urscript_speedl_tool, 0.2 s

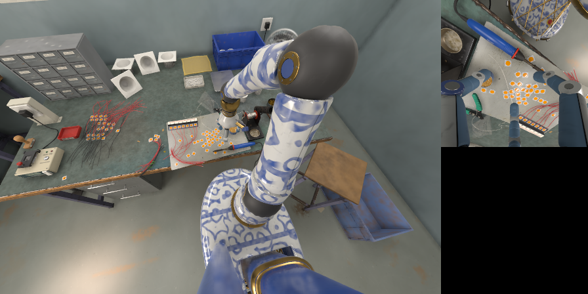R 36 607 420, 0 100 0, -95 0 -30, 80, tips 0 -54 147, 39 22 147, -40 23 147. Base. Camera 1480, 0 87 49, 100 0 0

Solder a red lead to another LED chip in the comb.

speedl(in_tool([0.107, -0.164, 0.029, -0.05, 0.00, 1.44]), a=5)
rq_move(142)
set_thumb([0.000, 0.028, 0.000])
set_index([-0.015, -0.009, 0.000])
set_middle([0.018, -0.009, 0.000])
set_base([0.000, 0.000, 0.00])
